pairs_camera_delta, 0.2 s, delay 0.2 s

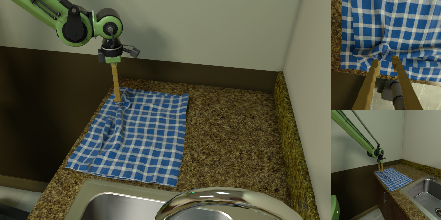R -168 -55 1059, 1 80 59, 18 58 -79, 28. Camera 1555, 0 -81 -59

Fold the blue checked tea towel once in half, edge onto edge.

position x=-10 y=+28 z=-42 rotation rx=-0.5 ry=-24.6 rz=-17.8 grip=-1
